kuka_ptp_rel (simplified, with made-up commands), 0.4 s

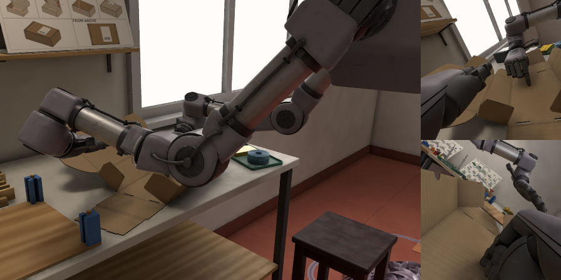R joints 26 -1 69 62 -88 -83, 534 -56 13, 4 45 -89, 7 89 45, 0, tips 21 44 81, 20 47 125, 5 43 74, -11 40 66, -27 37 60. L joints 33 10 73 65 -93 -56, 577 168 95, -11 -39 -92, -39 86 -32, 30, tips 55 -104 74, 30 -143 97, 5 -153 102, -20 -145 98, -44 -122 85. Torso joints 454. Base. Camera -42 866 472, 40 -86 -31, -90 -43 3

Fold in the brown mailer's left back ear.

L: PTP_REL {A1 5.24, A2 -4.14, A3 -12.03, A4 -0.77, A5 -0.83, A6 9.13}
L: GRIP(29.7)
